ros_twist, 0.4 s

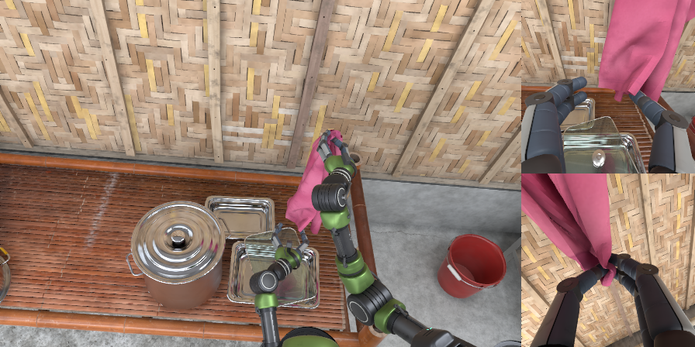R 747 142 755, 97 24 -3, -23 95 21, 0, tips 0 -4 145, 12 3 146, -12 5 148. L 639 208 373, 99 -8 -14, -9 -100 0, 60, tips 0 39 146, 12 -38 147, -12 -38 147. Camera -176 384 1783, 60 -3 -80, 4 -100 7

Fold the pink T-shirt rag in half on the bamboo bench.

right_twist: {linear: {x: 0.000, y: 0.000, z: 0.000}, angular: {x: 0.00, y: 0.00, z: 0.00}}
right_gripper: {position: 0.000}
right_thumb: {thumb_x: 0.000, thumb_y: 0.000, thumb_z: 0.000}
right_index: {index_x: 0.000, index_y: 0.000, index_z: 0.000}
right_middle: {middle_x: 0.000, middle_y: 0.000, middle_z: 0.000}
left_twist: {linear: {x: -0.007, y: -0.002, z: -0.006}, angular: {x: 0.00, y: 0.00, z: 0.00}}
left_gripper: {position: 0.060}
left_thumb: {thumb_x: 0.000, thumb_y: 0.000, thumb_z: 0.000}
left_index: {index_x: 0.000, index_y: 0.000, index_z: 0.000}
left_middle: {middle_x: 0.000, middle_y: 0.000, middle_z: 0.000}
